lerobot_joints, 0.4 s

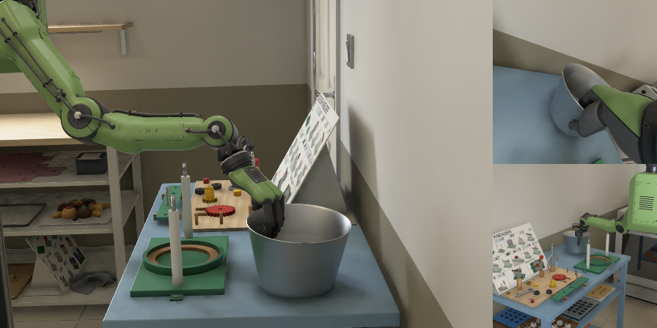R joints 32 27 56 -60 39, 608 -474 87, 0 0 -100, 67 -74 0, 0, tips 16 45 123, 21 56 125, 5 56 124, -12 57 121. Torso joints 806. Base. Camera 445 -1845 571, 9 97 -24, 99 -10 -3
{"j1.pos": 31.6, "j2.pos": 26.8, "j3.pos": 56.0, "j4.pos": -60.0, "j5.pos": 39.3, "grip.pos": 0, "thumb_x.pos": 16.3, "thumb_y.pos": 44.6, "thumb_z.pos": 123.1, "index_x.pos": 20.7, "index_y.pos": 56.2, "index_z.pos": 124.8, "middle_x.pos": 5.2, "middle_y.pos": 55.8, "middle_z.pos": 124.3, "ring_x.pos": -11.8, "ring_y.pos": 56.9, "ring_z.pos": 121.3, "t1.pos": 806.2, "forward.pos": 0.0, "left.pos": 0.0, "turn_left.pos": 0.0}

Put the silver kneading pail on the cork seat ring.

{"j1.pos": 32.8, "j2.pos": 28.3, "j3.pos": 65.8, "j4.pos": -72.2, "j5.pos": 41.4, "grip.pos": 0, "thumb_x.pos": 22.5, "thumb_y.pos": 89.4, "thumb_z.pos": 89.7, "index_x.pos": 19.0, "index_y.pos": 26.9, "index_z.pos": 108.4, "middle_x.pos": 5.1, "middle_y.pos": 42.6, "middle_z.pos": 116.9, "ring_x.pos": -11.8, "ring_y.pos": 49.8, "ring_z.pos": 118.3, "t1.pos": 806.3, "forward.pos": -0.2, "left.pos": 0.0, "turn_left.pos": 0.0}
